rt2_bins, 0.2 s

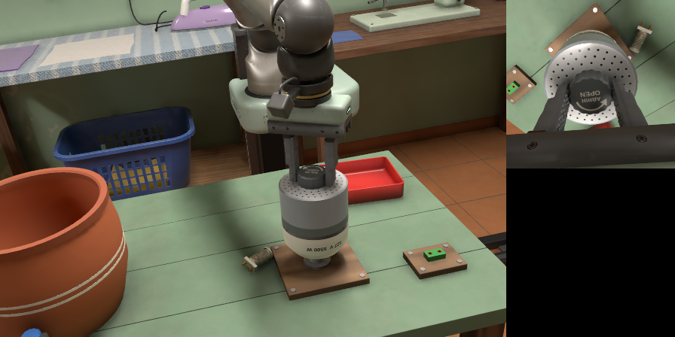R 680 -86 177, 0 0 -100, -56 -83 0, 45. Camera 1325 -263 551, -87 12 -47, 19 98 -10

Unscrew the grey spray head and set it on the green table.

0 128 127 129 128 128 193 196
